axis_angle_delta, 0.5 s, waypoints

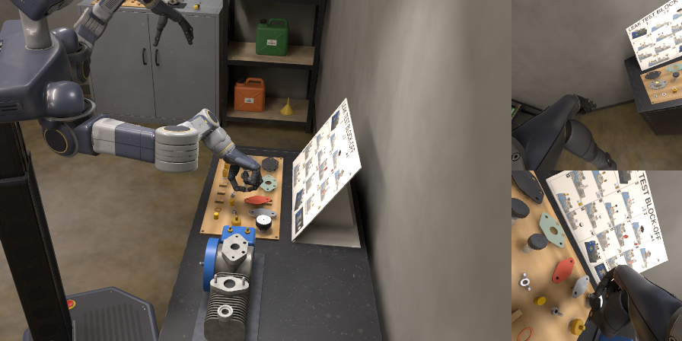R 523 -243 83, -4 -40 -91, 99 -16 3, 0, tips 18 36 106, 19 54 108, 7 45 65, -10 42 57, -21 41 52. L 422 299 359, 0 0 -100, -100 0 0, 96, tips 15 12 123, 21 -106 124, 4 -106 125, -13 -107 122, -28 -104 102. Base. Camera 155 -1294 887, 29 79 -55, 95 -32 4

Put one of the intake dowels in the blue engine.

right position: -5.9 -13.2 6.0; rotation: -0.99 0.12 0.01 34.2; thumb: 0.1 0.2 -0.1; index: 0.1 -0.4 -0.2; middle: 0.0 0.0 0.0; ring: 0.0 -0.1 0.1; little: 0.0 0.0 0.0
left position: 0.0 0.0 0.0
base: 0.0 0.0 0.0
